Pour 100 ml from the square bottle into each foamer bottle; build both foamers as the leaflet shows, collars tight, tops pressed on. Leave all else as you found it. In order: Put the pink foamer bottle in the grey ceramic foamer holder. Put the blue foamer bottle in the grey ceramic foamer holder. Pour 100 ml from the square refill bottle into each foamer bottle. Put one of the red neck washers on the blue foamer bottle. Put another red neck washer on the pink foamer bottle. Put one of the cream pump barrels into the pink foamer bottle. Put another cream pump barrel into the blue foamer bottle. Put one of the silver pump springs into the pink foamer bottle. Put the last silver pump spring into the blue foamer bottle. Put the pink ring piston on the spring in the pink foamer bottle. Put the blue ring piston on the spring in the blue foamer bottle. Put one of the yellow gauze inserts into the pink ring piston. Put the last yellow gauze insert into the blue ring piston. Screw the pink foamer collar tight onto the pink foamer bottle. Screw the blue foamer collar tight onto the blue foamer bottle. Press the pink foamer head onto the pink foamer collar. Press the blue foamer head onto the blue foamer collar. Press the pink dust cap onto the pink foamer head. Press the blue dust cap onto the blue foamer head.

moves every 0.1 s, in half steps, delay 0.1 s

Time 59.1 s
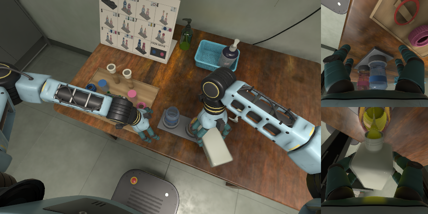C565 R545636284512592462596500529061t519463631i519541631m481539631r481461631e586577246 L491662301536593509476500597104t518560631i519440631m481439631r481560631e399587303

Re495488506
hold
R499496498500500500500
hold
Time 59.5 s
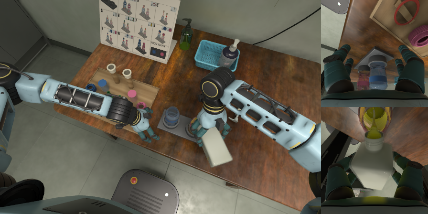C565 R544636284512591461596500529061t519463631i519541631m481539631r481461631e586576246 L491662301536593509476500597104t518560631i519440631m481439631r481560631e399588303

hold
hold
hold
hold
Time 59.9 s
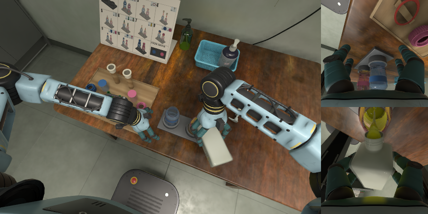C565 R544636284512592462596500529061t519463631i519541631m481539631r481461631e586576246 L491662301536593509476500597104t518560631i519440631m481439631r481560631e399588303

R499496498498500499500
R499494498495500497500e491488511
Re491486511
Re490482509
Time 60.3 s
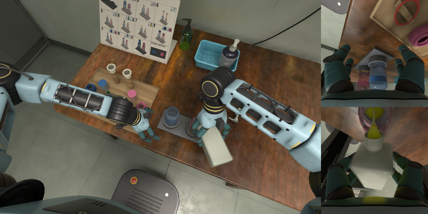C565 R545636284513591460596500529061t519463631i519541631m481539631r481461631e585574247 L491662301536593509476500597104t518560631i519440631m481439631r481560631e399587303

hold
hold
R499496498498502501500
hold
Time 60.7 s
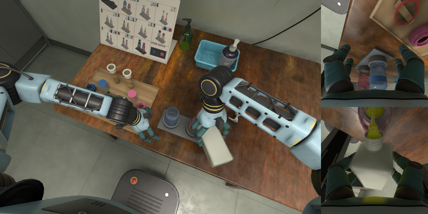C565 R544635284513591459596500529061t519463631i519541631m481539631r481461631e585573248 L491662301536593509476500597104t518560631i519440631m481439631r481560631e399587303

R499496498498500499500
hold
hold
hold
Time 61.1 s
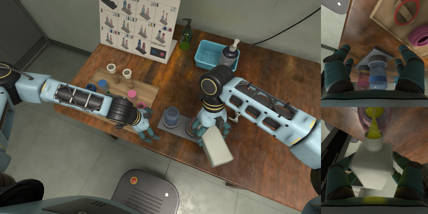C565 R545635284513590458596500529061t519463631i519541631m481539631r481461631e584573248 L491662301536593509476500597104t518560631i519440631m481439631r481560631e399587303

hold
hold
hold
R499498498498500501500
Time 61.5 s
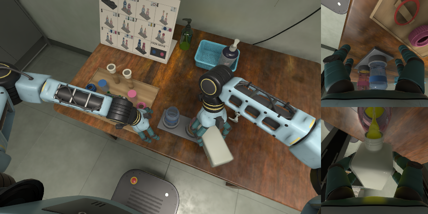C565 R545635284513590458596500529061t519463631i519541631m481539631r481461631e584573248 L491662301536593509476500597104t518560631i519440631m481439631r481560631e399587303

R498496501
hold
R499496498498500499500
R499498498
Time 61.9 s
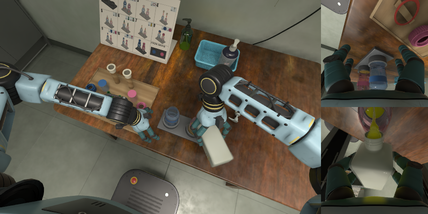C565 R544635285513590458596500529061t519463631i519541631m481539631r481461631e584573248 L491662301536593509476500597104t518560631i519440631m481439631r481560631e399587303

hold
R499498498
hold
hold
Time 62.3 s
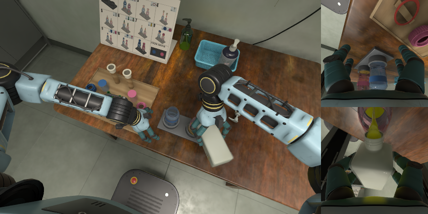C565 R544635285513589457596500529061t519463631i519541631m481539631r481461631e584573249 L491662301536593509476500597104t518560631i519440631m481439631r481560631e399587303

hold
hold
hold
hold
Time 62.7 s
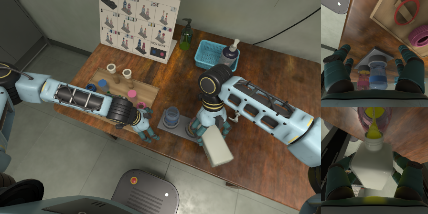C565 R544635284513589457596500529061t519463631i519541631m481539631r481461631e584573249 L491662301536593509476500597104t518560631i519440631m481439631r481560631e399587303

hold
hold
hold
hold
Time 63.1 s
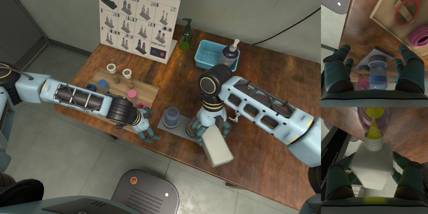C565 R544635284513589457596500529061t519463631i519541631m481539631r481461631e584573249 L491662301536593509476500597104t518560631i519440631m481439631r481560631e399587303

R499496498498500501500
hold
hold
hold
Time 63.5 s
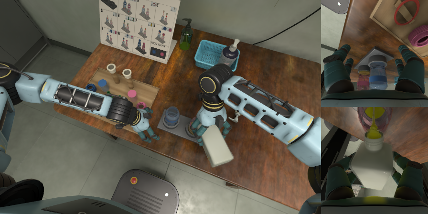C565 R544635284513589456596500529061t519463631i519541631m481539631r481461631e583573249 L491662301536593509476500597104t518560631i519440631m481439631r481560631e399587303

hold
hold
hold
hold
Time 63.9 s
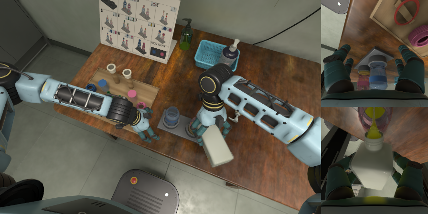C565 R544635284513589456596500529061t519463631i519541631m481539631r481461631e583573249 L491662301536593509476500597104t518560631i519440631m481439631r481560631e399587303

hold
hold
hold
hold
